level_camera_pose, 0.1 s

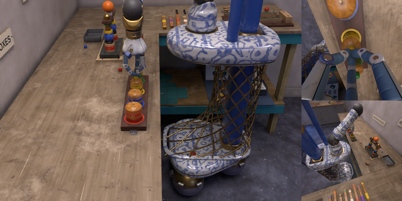R -72 570 1067, -1 100 -1, -75 0 66, 0, tips 0 -7 147, 6 4 146, -7 4 147. Base. Camera 1517, -1 55 83, 100 2 0
R482642517499600499425500566000t500500500i500500500m500500500 B500500500

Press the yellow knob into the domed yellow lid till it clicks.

R482646517501600500425500566000t500507497i492495497m509495495
